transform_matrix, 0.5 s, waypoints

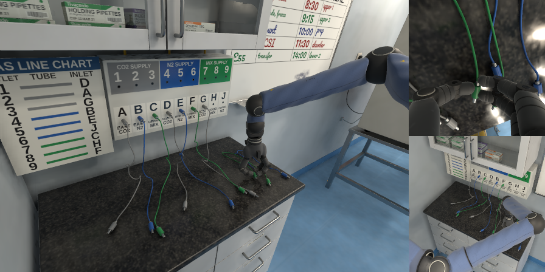R 741 -448 18, -13 -8 -99, -52 -84 14, 5, tips 0 -16 158, 15 11 159, -15 13 160. Base. Camera 367 320 644, 60 -64 -47, -70 -71 7
matrix: 0.843 -0.522 -0.131 0.741 -0.534 -0.842 -0.081 -0.448 -0.068 0.138 -0.988 0.018; gripper: 0.005; thumb: 0.000 -0.016 0.158; index: 0.015 0.011 0.159; middle: -0.015 0.013 0.160
base: 0.000 0.000 0.000

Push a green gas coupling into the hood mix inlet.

matrix: 0.654 -0.748 -0.113 0.747 -0.737 -0.664 0.129 -0.415 -0.171 -0.001 -0.985 0.096; gripper: 0.000; thumb: 0.000 0.003 0.147; index: 0.015 -0.003 0.151; middle: -0.015 -0.004 0.151
